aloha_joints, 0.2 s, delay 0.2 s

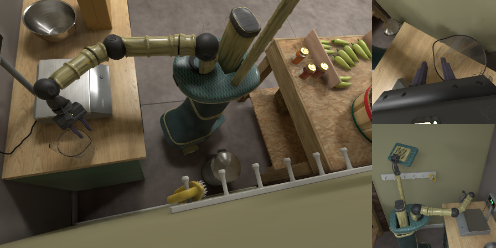R joints 24 96 103 62 110 -89 -83, 655 144 145, -20 50 -84, 86 50 9, 34. Torso joints 829. Camera 478 523 1004, -27 -29 -92, -92 37 15
[0.417, 1.678, 1.794, 1.085, 1.914, -1.555, -1.444, 0.31, 0.829]

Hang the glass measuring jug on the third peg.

[0.390, 1.703, 1.807, 0.994, 1.948, -1.588, -1.522, 0.31, 0.829]
